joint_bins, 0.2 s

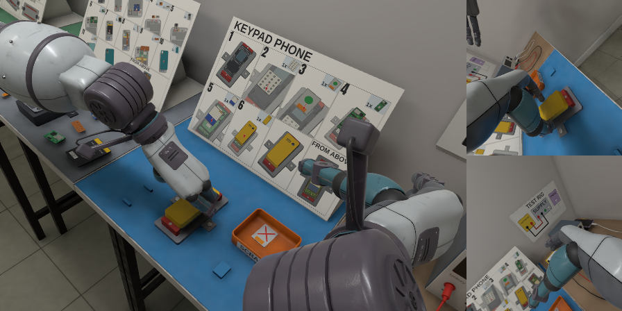R joints 78 64 -16 143 -136 87 -50, 664 -257 293, 66 60 -45, 63 -77 -11, 119, tips 21 -14 152, 30 130 154, 6 130 155. L joints 120 48 -86 125 75 -51 -15, 638 8 44, 35 0 -94, -2 100 0, 34, tips 21 -20 153, 22 -95 155, 9 -54 92. Torso joints 277. Camera 321 -302 586, 59 43 -68, 65 -75 9

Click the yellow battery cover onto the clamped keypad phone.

128 128 128 128 128 128 128 255 128 128 128 128 128 128 128 128 128 132 128 132 128 134 124 127 88 128 133 128 128 123 128 128 128 128 128
